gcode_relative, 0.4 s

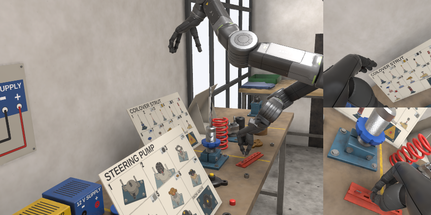R 376 -11 54, 0 0 -100, 93 -36 0, 0, tips 15 40 124, 17 53 126, 6 44 67, -10 40 60, -21 40 54. L 614 48 502, 0 0 -100, -100 0 0, 96, tips 15 12 123, 21 -106 124, 4 -106 125, -13 -107 122, -28 -104 102. Base. Camera 78 1254 567, 47 -85 -23, -88 -48 -5

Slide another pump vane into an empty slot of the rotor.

T1 G91 G1 X0.0 Y0.0 Z0.0 A0.0 B0.0 C0.0 S0.4
T1 M100 (middle) 1.0 0.1 -3.2
T1 M100 (ring) 0.1 1.0 -1.5
T1 M100 (little) -0.4 1.1 -2.3
